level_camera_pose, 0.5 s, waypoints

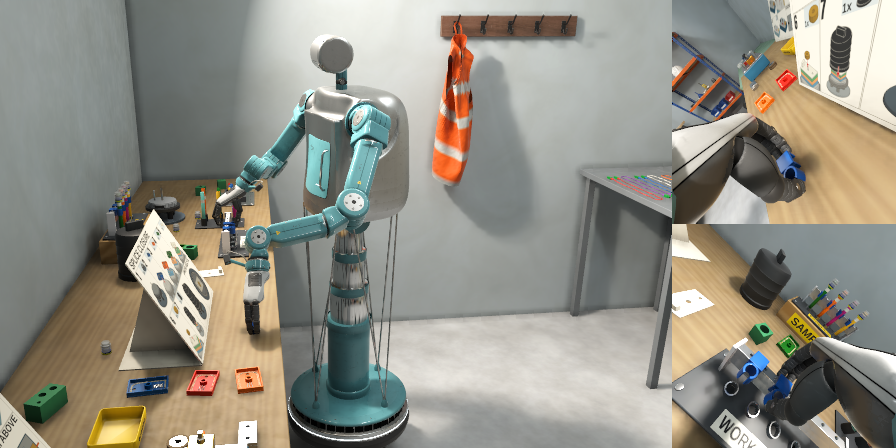R -378 692 2140, 0 100 -2, -98 -1 -20, 31, tips 14 24 124, 21 70 125, 4 70 125. L -214 759 1497, 0 100 0, -8 0 100, 39, tips 15 -17 124, 21 -72 126, 4 -70 125. Base. Camera 1639, 0 31 95, 100 0 0
R406673785500600498402499480031t500500500i500500500m500500500 L446690624500600500492500600039t500500500i500500500m500500500 B500500500

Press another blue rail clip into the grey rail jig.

R406673785500600498402500481019t500499500i500501500m500501500 L446684628501600500497500600020t501487498i499509498m500504498
